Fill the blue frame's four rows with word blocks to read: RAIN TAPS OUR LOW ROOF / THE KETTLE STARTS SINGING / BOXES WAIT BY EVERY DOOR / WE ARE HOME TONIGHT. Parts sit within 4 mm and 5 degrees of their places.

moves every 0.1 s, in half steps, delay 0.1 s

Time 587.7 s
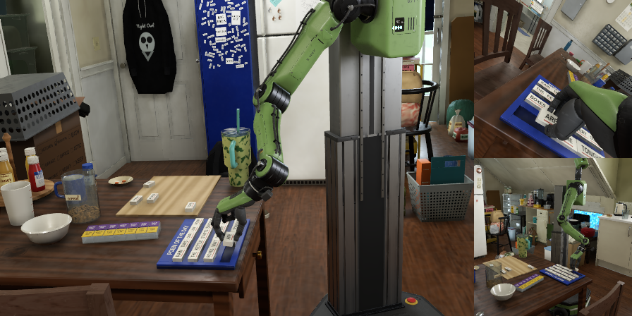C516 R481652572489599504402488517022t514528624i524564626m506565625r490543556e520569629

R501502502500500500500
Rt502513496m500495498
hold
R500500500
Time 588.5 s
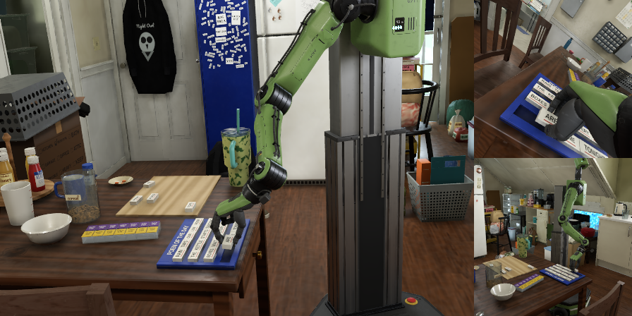C516 R481654572489599503402489518022t514528624i524564626m506565625r490543556e520570629

R498518501
R500514500497500497500
R500510500
hold
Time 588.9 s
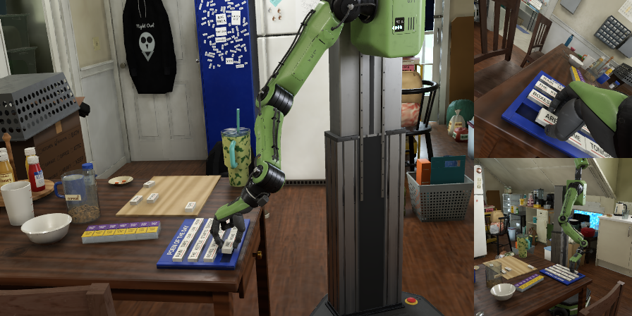C516 R481657572491600499402492519022t514528624i524564626m506565625r490543556e521571629

hold
hold
R503500501
R505502502
hold
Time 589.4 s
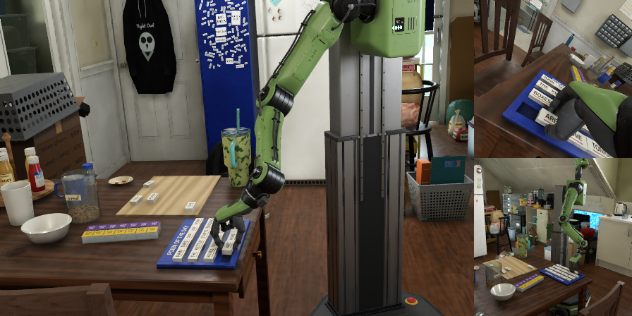C516 R481658572492600499402492519022t514528624i524564626m506565625r490543556e521571628

R502500504
R502500504
R502502504
hold
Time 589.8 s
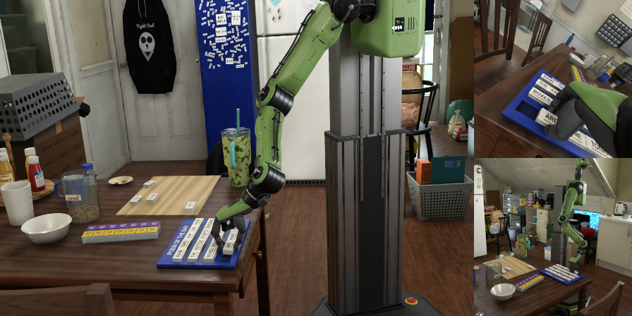C516 R481658572492600499402492519022t514528624i524564626m506565625r490543556e521571629

hold
R501500502t502509498i499494498m500496499
R501498502t501503500i500498500m500498500
Rt500499500i500501500m500501500
Rt500498500i500502500m500502500
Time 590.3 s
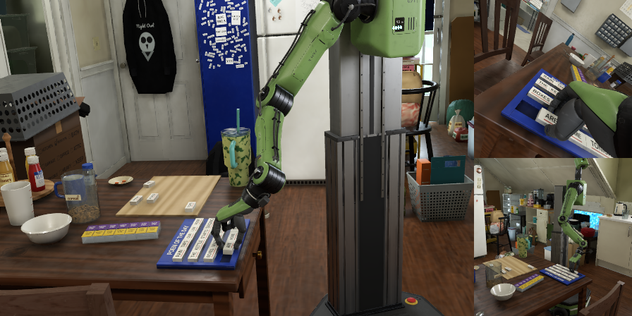C516 R481658573492600499402492519023t515528624i524565626m506566626r490543556e521571630

Rt500497500i500503500m500503500
Rt500497500
Rt500499500i500503500r500499501
Rm500501499r500499505
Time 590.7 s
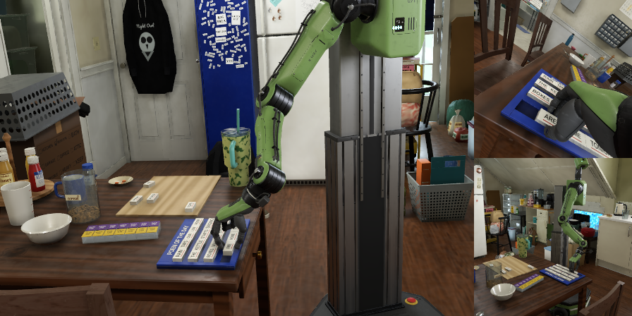C516 R482658573492600499402492519029t515525624i524568626m506569626r490543556e521571630

Ri500501499r500499505
Rr500499505
Rr500499503
R500494500r500499503
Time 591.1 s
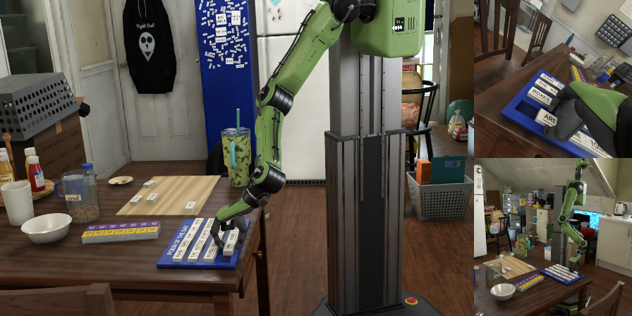C516 R481658573492600499402492519030t515525624i524570625m506570625r490541562e521571630

R500488500501500502500r500499503
R500480500502500504500
R502470499501500506500
R502458499499500507500r500500501
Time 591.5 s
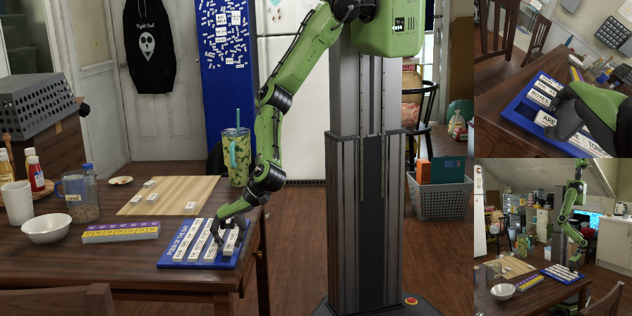C516 R481656573491600500402491519030t515525624i524570625m506570625r490540565e520570630

R501446497500500509500
R500430480501500513500
R495416456501502513500
R495416436500502511500
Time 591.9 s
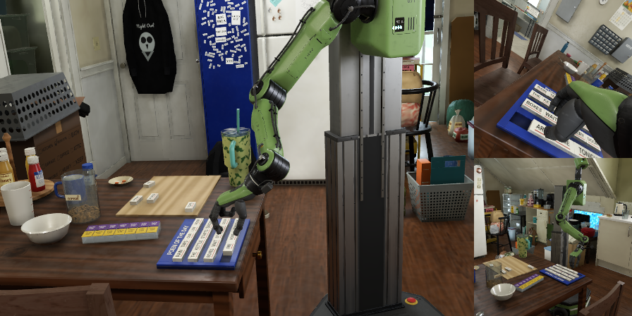C516 R481645571484599499403484519030t515525624i524570625m506570625r490540566e516566632

R496418427501504508500
R495420426502504505500
R495418426502504504500
R494418428501506502500
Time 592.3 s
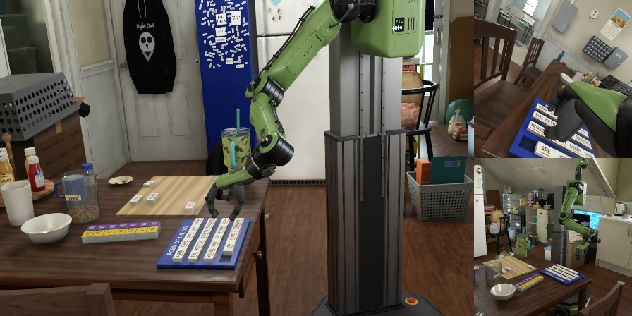C516 R480628557478597501405478521030t515525624i524570625m506570625r490540566e514563623

R495414430502506499500
R496414434501508497500
R498410437502508495500
R498406442501508493500
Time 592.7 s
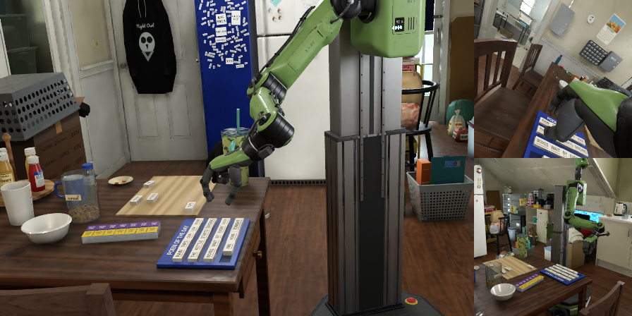C516 R479611543478598503406478525030t515525624i524570625m506570625r490540566e515560609

R498406448500506491500
R499420459500506491500
R500440471501504493500
R500466485500502496500
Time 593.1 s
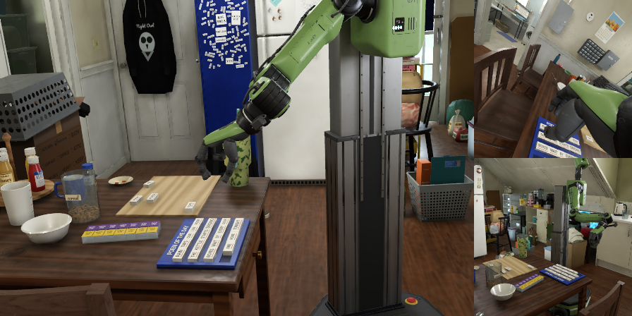C516 R479593532484599505406483529030t515525624i524570625m506570625r490540566e516553597

R500488496
hold
hold
B500500497
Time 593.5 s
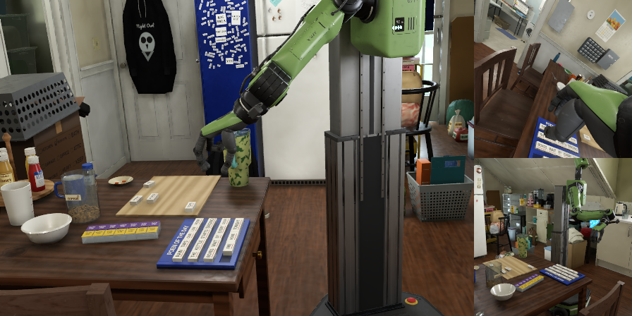C516 R479588530486599505406485530030t515525624i524570625m506570625r490540566e517552594

R500500500 B499500488
B498500473
R497500504 B497500457
B496500444
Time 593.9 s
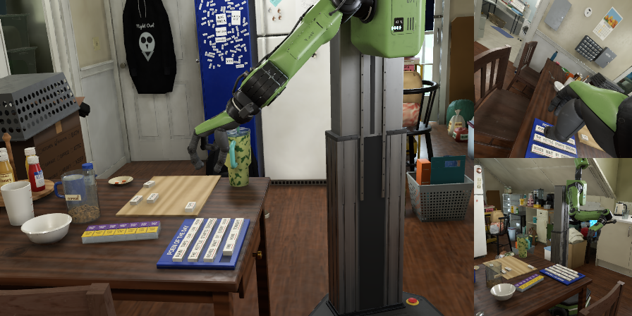C516 R471589540486599506408485536030t515525624i524570625m506570625r490540566e512552601

R497500504 B496500434
B495500427
R500498500500500500500 B495500422
B495500421
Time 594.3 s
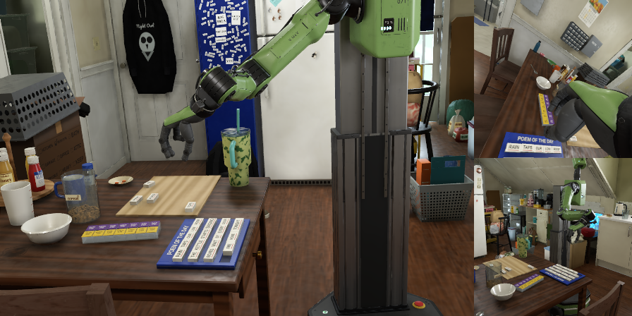C516 R451589568487599509416485552030t515525624i524570625m506570625r490540566e504552618

R500498503 B495500423
B495500428
B495500437
B496500447
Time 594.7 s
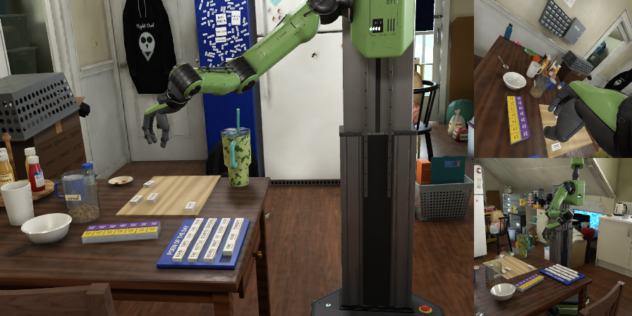C516 R434588606489599511429485568030t515525624i524570625m506570625r490540566e496551644

R502500497 B497500459
B499500473
R502500497
R503500495 B497500502
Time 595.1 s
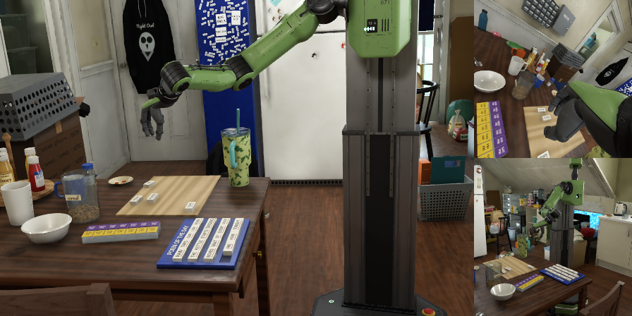C516 R428589626491599512436485576030t515525624i524570625m506570625r490540566e495551659

B491500510
B484500515
B478500520
B472500525
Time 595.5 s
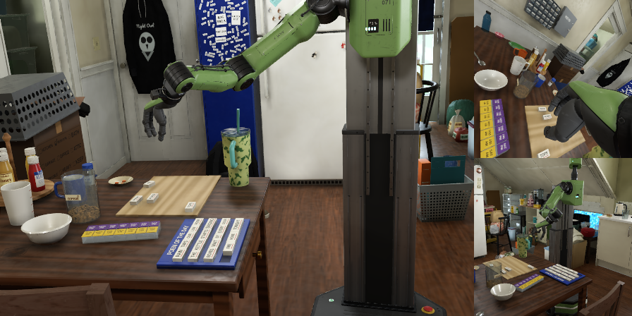C516 R432589624490599512434485573030t515525624i524570625m506570625r490540566e497552661

R502498501 B467499531
B461499537
B455498542
R502498501500500500500 B450498546
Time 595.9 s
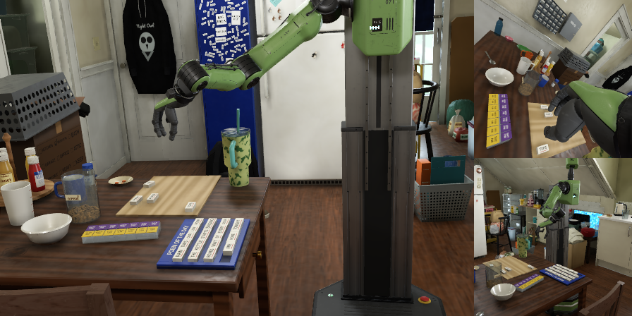C516 R440589621489599511428485567030t515525624i524570625m506570625r490540566e500552663

B445498551
B440497554
R500500500 B436497559
B433496563
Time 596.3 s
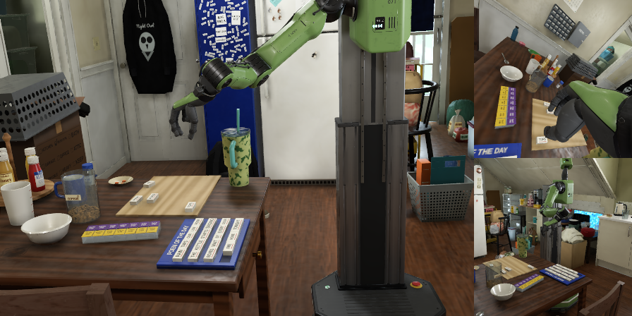C516 R455588619488599509418485556030t515525624i524570625m506570625r490540566e508552669

B430496565
B427495567
B425495568
B424495570
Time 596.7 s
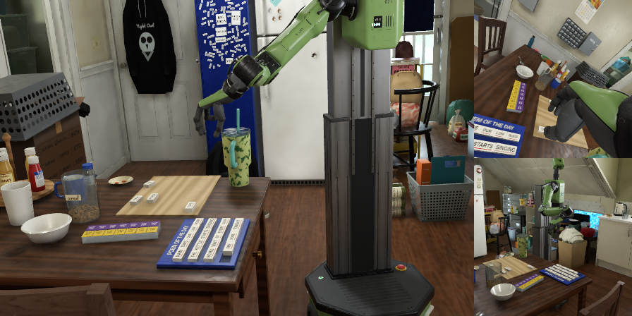C516 R474588619487599506409485539030t515525624i524570625m506570625r490540566e516552677

R500500500 B423495570
B422495572
B421494572
B422494572
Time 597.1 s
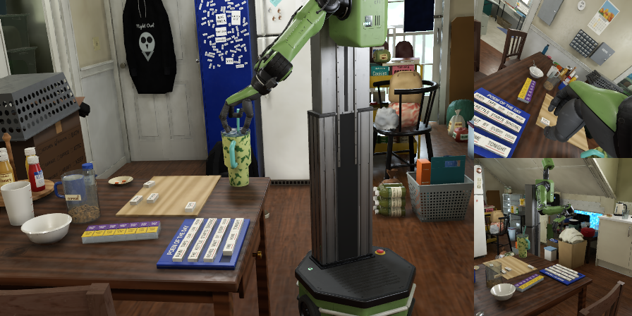C516 R494588623486599503403485520030t515525624i524570625m506570625r490540566e523552689

B423495570
B425495567
B427495566
B430495564
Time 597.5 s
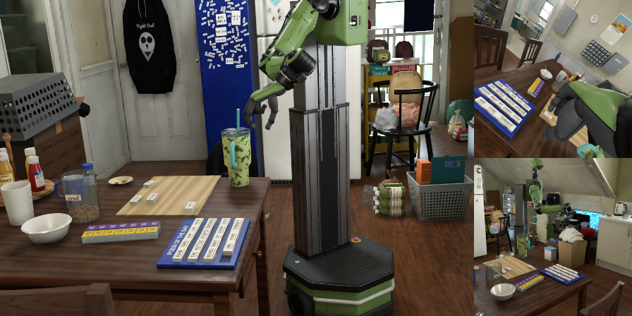C516 R514588632485599500401485497030t515525624i524570625m506570625r490540566e528552705

B433496560
B437496557
B441496554
B445496550
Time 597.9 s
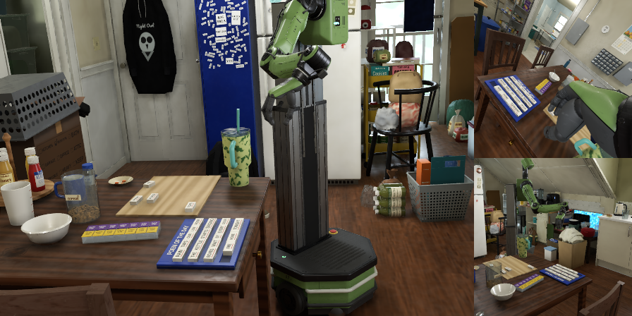C516 R526588641485599498403485483030t515525624i524570625m506570625r490540566e529552713

B450497544
R500500498 B455497538
B461498533
R500502498 B466498528
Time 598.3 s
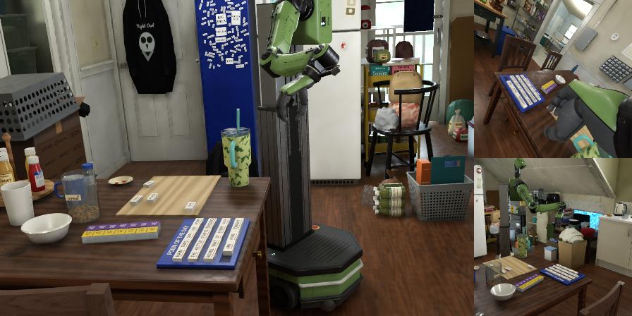C516 R537588650486599496406485468030t515525624i524570625m506570625r490540566e529552724

R500502498 B473499522
B478499516
R499500498 B485499509
B491499506
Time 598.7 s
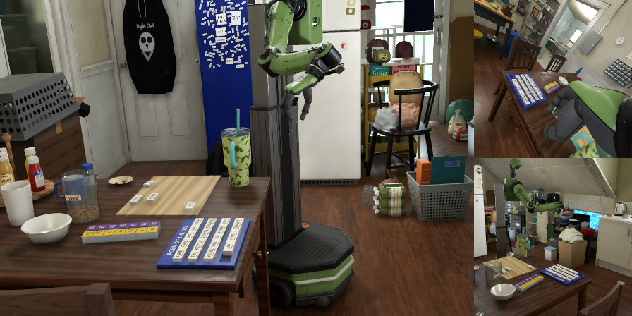C516 R540588655486599495408485464030t515525624i524570625m506570625r490540566e528552727

hold
hold
hold
hold
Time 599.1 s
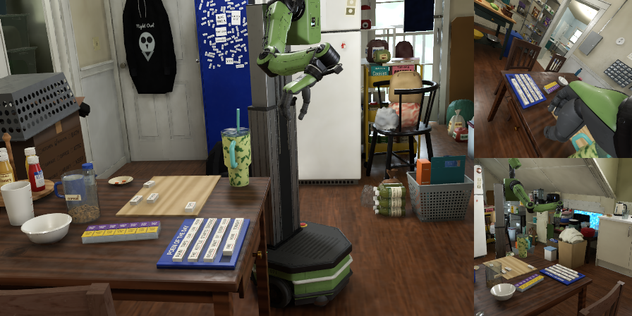C516 R539589655486599495408485463030t515525624i524570625m506570625r490540566e527552728

hold
hold
hold
hold
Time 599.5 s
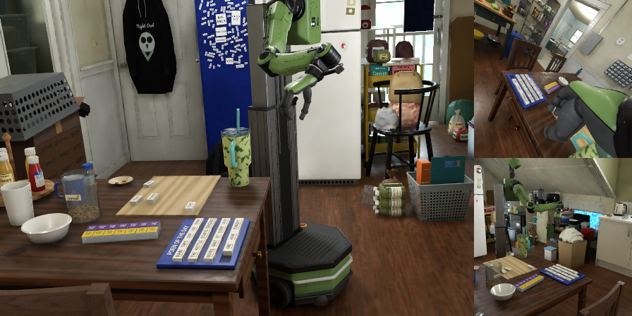C516 R539588655486599495408485463030t515525624i524570625m506570625r490540566e528552728

hold
hold
B500500500
B500500496
B500500487
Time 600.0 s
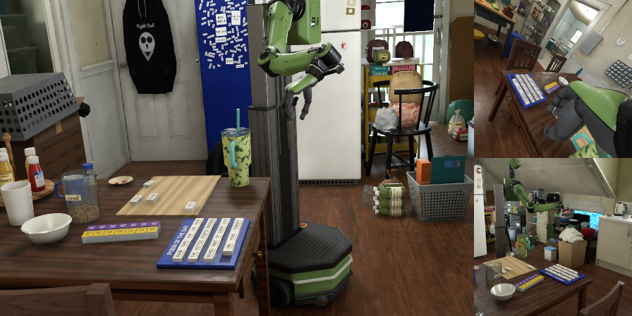C516 R540588655486599495408485463030t515525624i524570625m506570625r490540566e528552728

B501500476
B501500464
R496500499 B502500455
B501500445
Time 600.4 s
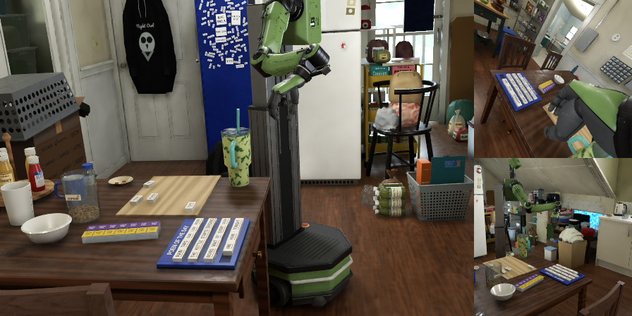C516 R523588657485599496405485472030t515525624i524570625m506570625r490540566e518552731

B502500437
R500500502 B502500430
B502500424
R498500502 B501500421
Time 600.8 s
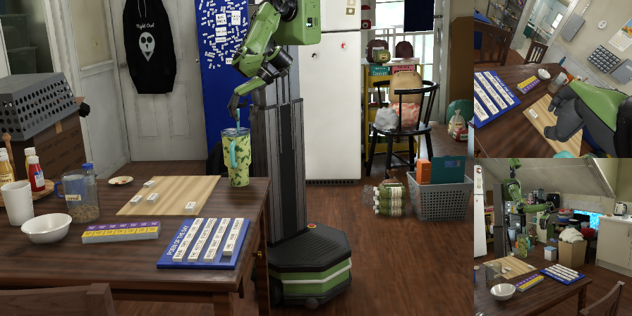C516 R488589666485599499402485491030t515525624i524570625m506570625r490540566e498551740

R498498500500500500500 B502500418
R498498502 B502500415
B502500415
B501500417
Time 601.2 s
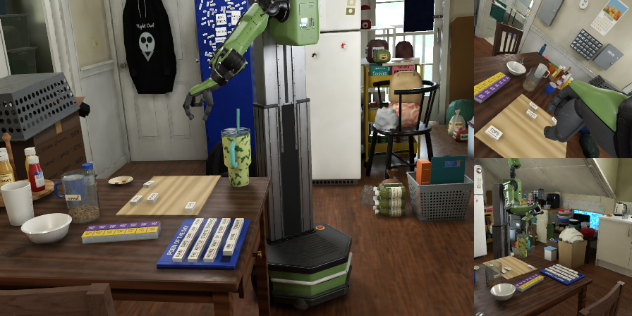C516 R453588684485599503402485511030t515525624i524570625m506570625r490540566e481551751

B502499421
B502499425
B501499431
B501499439
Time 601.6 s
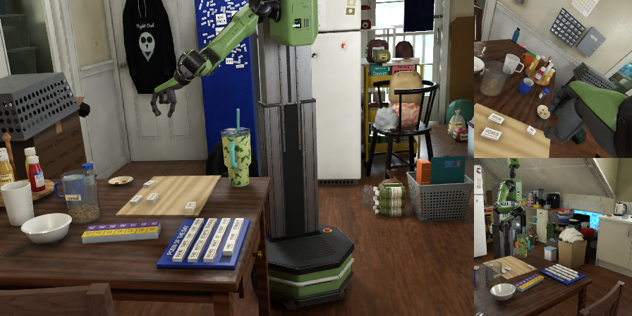C516 R422589710486599506407485533030t515525624i524570625m506570625r490540566e463551770

B501499447
R503498501 B501499457
R503500498 B500499467
B500499477
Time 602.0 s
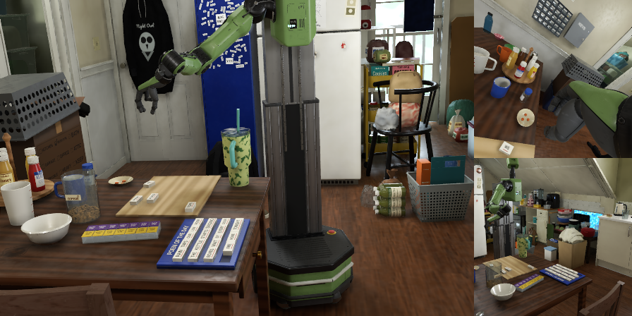C516 R405588730487599508412485546030t515525624i524570625m506570625r490540566e454551785

B500499488
R503498498
hold
hold
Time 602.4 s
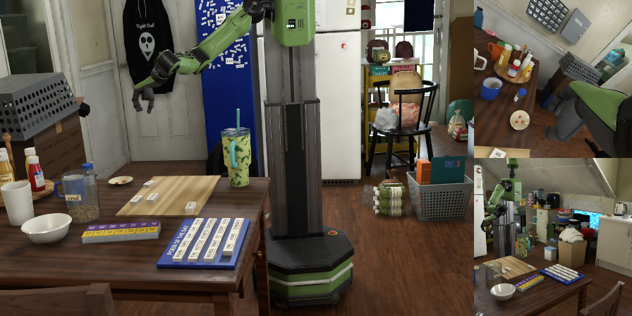C516 R402588734487599508414485549030t515525624i524570625m506570625r490540566e452551789

hold
hold
R500500500500500500500 B500500500
R500506500e500506500
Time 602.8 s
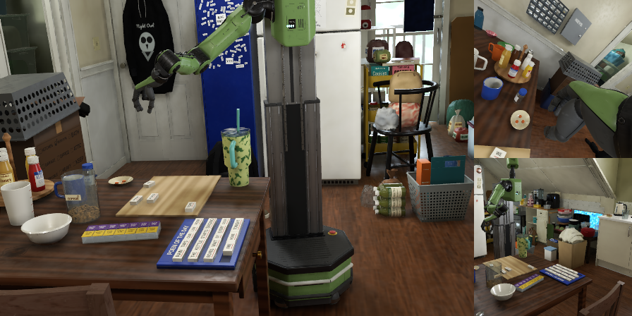C516 R402588734487599508414485548030t515525624i524570625m506570625r490540566e452552789

R502516499e500518500
R502528499e500530500
R500538500e500540500
R500548500e500546500
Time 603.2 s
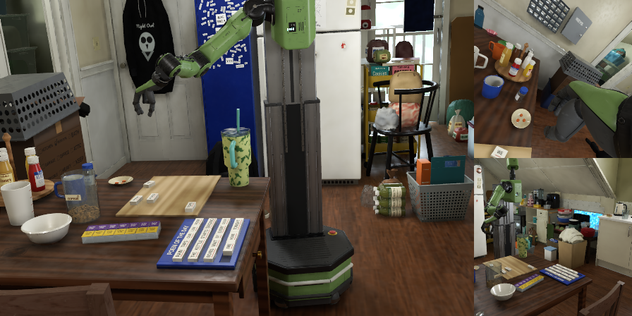C516 R402594734487599508414485548030t515525624i524570625m506570625r490540566e452557789

R500556500e501550502
R500556500e503550500
R500554500e501548502
R500548500e500546500
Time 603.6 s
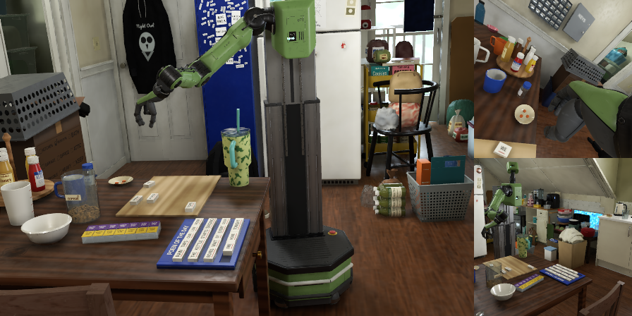C516 R402604734488599508414485548030t515525624i524570625m506570625r490540566e452565789

R502546499e500546500
R502544499e500546500
R500544500e500546500
R500544500e500546500
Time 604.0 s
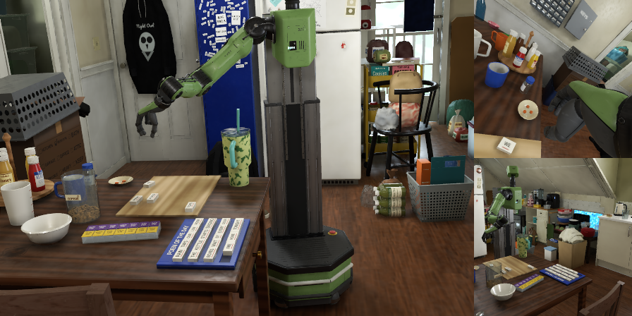C516 R402614734488599508414486548030t515525624i524570625m506570625r490540566e452575789

R500548500e500548500
R502548499e500548500
R500550500e500548500
R500546500e500546500
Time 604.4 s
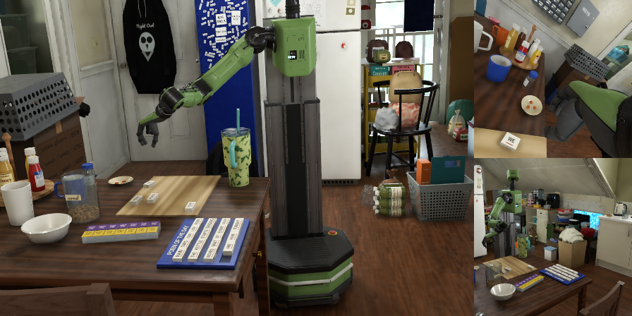C516 R402624734488599508414485548030t515525624i524570625m506570625r490540566e452584789

R500544500e500546500
R502546499e500546500
R502548499e500548500
R500548500e500548500
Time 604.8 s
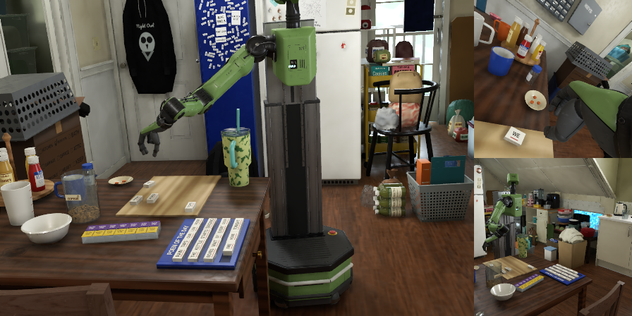C516 R402635734488599508414486548030t515525624i524570625m506570625r490540566e452597789

R500542500e498546501
R500532500e497540500
R502520499e497528500
R500510500
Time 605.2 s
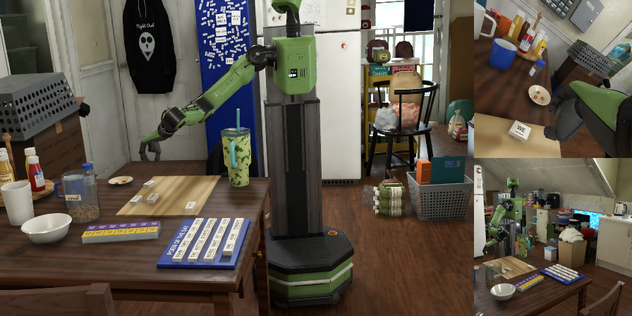C516 R402641734487599508414485548030t515525624i524570625m506570625r490540566e452604789

hold
hold
hold
R498516487498498494500t500498500i500501500m500501500
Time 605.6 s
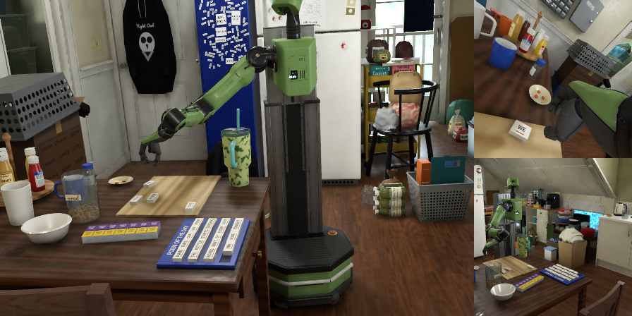C516 R402642734487599508414485548030t515525624i524570625m506570625r490540566e452605789

R491528474497494490500
R491536467498492487500
R493534470496492488500
R498522480497496492500
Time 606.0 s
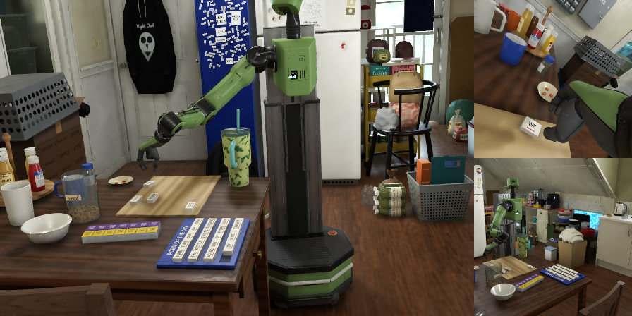C516 R401648729495600506411492545033t514523624i524571625m506570625r490540566e454605785

hold
hold
hold
R494518492496500498500
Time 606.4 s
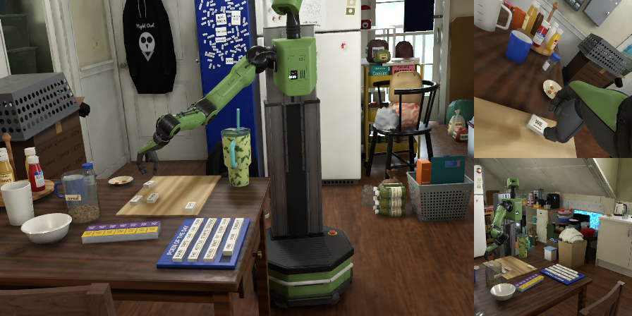C516 R401649727497600505410495544033t514523624i524571625m506571625r490540566e455605782

R489534485495500496500
R492540489495500496500
R496532495496500498500
R500524500
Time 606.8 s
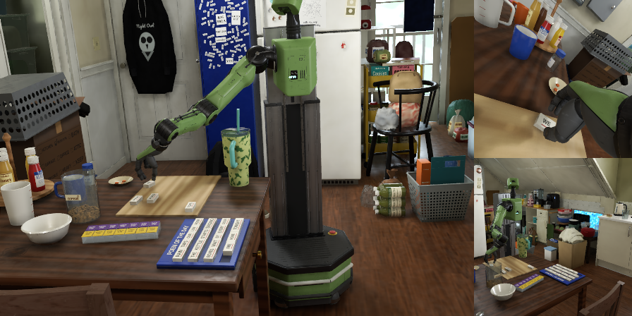C516 R399656725499600502410498544033t514523624i524571625m506571625r490540566e457605780

R501520502
R500516500
R500510500
R500504500500500500500
